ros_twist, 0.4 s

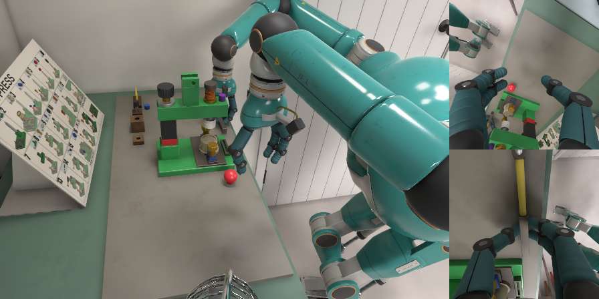R 518 -199 35, 0 0 -100, -97 -25 0, 8, tips 0 -13 145, 12 12 147, -12 12 147. L 446 222 208, 0 -1 -100, 81 58 -1, 56, tips 0 37 145, 12 -36 146, -12 -36 147. Base. Camera 522 707 599, -2 -80 -61, -100 -1 5

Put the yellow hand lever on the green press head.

right_twist: {linear: {x: 0.003, y: -0.001, z: 0.180}, angular: {x: 0.00, y: 0.00, z: 0.00}}
right_gripper: {position: 0.000}
right_thumb: {thumb_x: 0.000, thumb_y: 0.000, thumb_z: 0.000}
right_index: {index_x: 0.000, index_y: 0.000, index_z: 0.000}
right_middle: {middle_x: 0.000, middle_y: 0.000, middle_z: 0.000}
left_twist: {linear: {x: 0.000, y: 0.000, z: 0.000}, angular: {x: 0.00, y: 0.00, z: 0.00}}
left_gripper: {position: 0.056}
left_thumb: {thumb_x: 0.000, thumb_y: 0.000, thumb_z: 0.000}
left_index: {index_x: 0.000, index_y: 0.000, index_z: 0.000}
left_middle: {middle_x: 0.000, middle_y: 0.000, middle_z: 0.000}
cmd_vel: {linear: {x: 0.000, y: 0.000}, angular: {z: 0.000}}
